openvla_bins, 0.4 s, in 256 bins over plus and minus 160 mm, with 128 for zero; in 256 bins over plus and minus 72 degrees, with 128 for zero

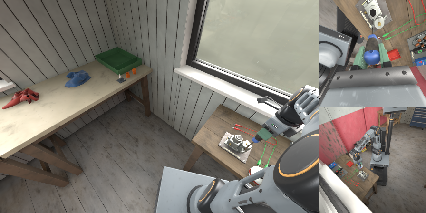R 435 109 484, 0 66 75, 91 -31 28, 31. Base. Head 12 49. Camera 1476, 0 -66 -75

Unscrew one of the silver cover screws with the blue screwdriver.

126 127 129 128 68 59 59 128 128 128 128 128
